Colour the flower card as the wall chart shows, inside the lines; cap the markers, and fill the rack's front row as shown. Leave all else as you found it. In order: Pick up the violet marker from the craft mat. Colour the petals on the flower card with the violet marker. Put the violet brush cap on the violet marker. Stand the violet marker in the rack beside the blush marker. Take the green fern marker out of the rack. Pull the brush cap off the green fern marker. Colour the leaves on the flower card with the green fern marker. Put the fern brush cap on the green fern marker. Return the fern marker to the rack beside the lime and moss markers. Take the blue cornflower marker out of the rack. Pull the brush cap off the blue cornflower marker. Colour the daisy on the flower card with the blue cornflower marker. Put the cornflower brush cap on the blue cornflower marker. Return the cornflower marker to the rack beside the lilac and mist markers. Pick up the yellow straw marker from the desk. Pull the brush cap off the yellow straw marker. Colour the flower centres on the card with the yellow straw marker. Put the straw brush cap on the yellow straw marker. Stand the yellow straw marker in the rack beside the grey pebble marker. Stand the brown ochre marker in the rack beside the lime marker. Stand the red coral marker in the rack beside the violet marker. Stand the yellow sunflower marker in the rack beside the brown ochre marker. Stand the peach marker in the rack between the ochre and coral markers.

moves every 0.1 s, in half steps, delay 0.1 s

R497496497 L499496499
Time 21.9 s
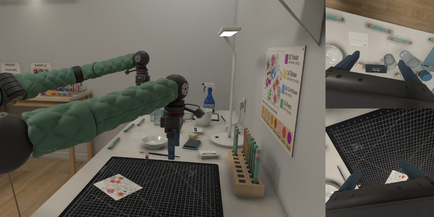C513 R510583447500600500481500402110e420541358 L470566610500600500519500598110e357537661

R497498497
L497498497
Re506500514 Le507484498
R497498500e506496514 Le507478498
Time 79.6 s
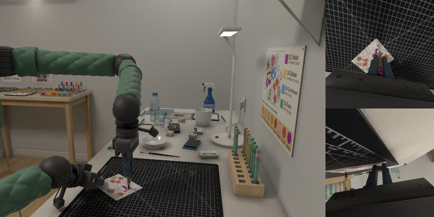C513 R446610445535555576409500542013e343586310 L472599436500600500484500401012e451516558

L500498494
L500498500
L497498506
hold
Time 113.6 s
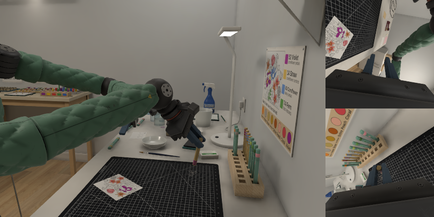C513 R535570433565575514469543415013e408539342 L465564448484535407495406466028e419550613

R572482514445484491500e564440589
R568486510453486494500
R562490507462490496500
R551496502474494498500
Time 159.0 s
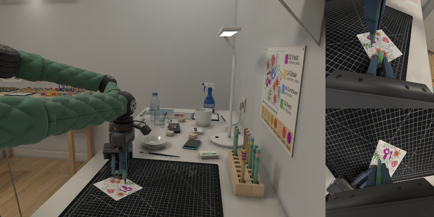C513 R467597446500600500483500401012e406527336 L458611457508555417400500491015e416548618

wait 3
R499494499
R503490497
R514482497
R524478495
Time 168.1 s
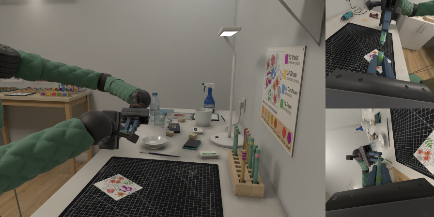C513 R465566449516535593494594466012e367563310 L468575468485543411401500516015e411545625

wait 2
R496496501
R497498503
R497500509
R499502513
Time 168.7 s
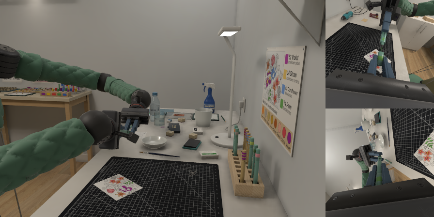C513 R465566450515535593494594466012e368563311 L468575468485543411401500516015e410545625

R500504520
R502506524
R502506524
R502506521 L497496497
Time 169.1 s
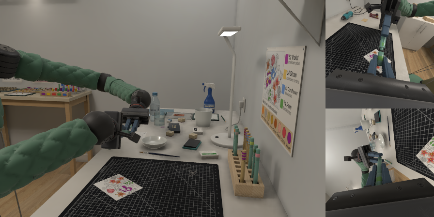C513 R466568454515535593494594466012e370565313 L468575468485543411401500516015e410545625

R500504517 L496496493
R499502513 L496494490
R497502514 L494492483
R499504518 L493490479
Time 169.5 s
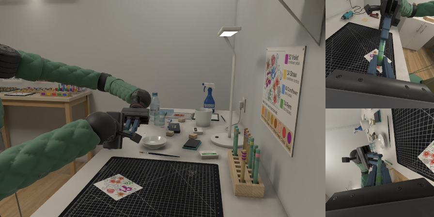C513 R467569457516535592494594466012e372565315 L468575468485543411401500516015e411545625

R499504521 L493490476
R499506521 L491490475
R498506523
hold
hold
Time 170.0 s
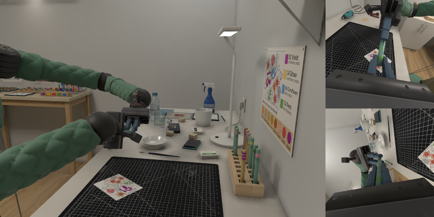C513 R467569457516535592494594466012e372566315 L469575468486544411401500516015e411544625

R498506520 L491492478
R496504516 L491494483
R496502510 L493496487
R496498504 L494498494e507508490
R496498499 L496498499e506506491
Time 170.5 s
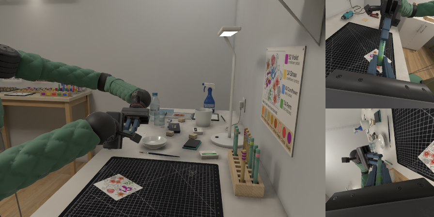C513 R466569457515535593494594466012e372566315 L468575468485543411401500516015e411545625

R496496496 L497498500e506508491
L499500501e506508491
Le506502494
L499498501
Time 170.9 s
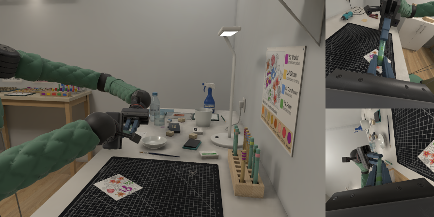C513 R466569457516535593494594466012e372566315 L468575468485542411401500517015e410545625

hold
R497494494500500500516
hold
hold
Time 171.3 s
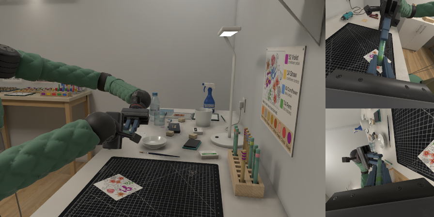C513 R466569457515535592494594466018e372566315 L468575468485542411401500516015e411544625

hold
hold
hold
R497494492 L499498504
R495490482e496498496 L499500510
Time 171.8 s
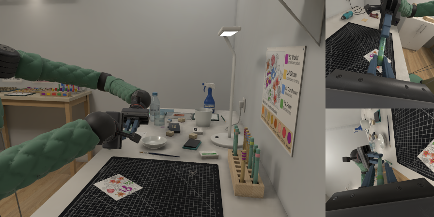C513 R466568456515535592494594466028e371565315 L468575468485543411401500516015e410544625

R492486470e487496487 L502504518
R489482459e481496485 L505506524
R489482454e478496482 L512508525501500493500
R491480452e478496482 L522506524503500486500
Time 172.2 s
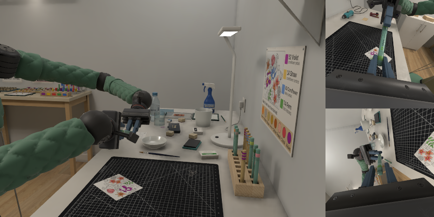C513 R465565448515535592494594466028e366563310 L470577473486543411401502516015e408544628

R494484463e486498489 L537502511507502473500
R495490476e493500496 L551498496511504460500
R497494489 L565494485515504450500
L573490479517504445500
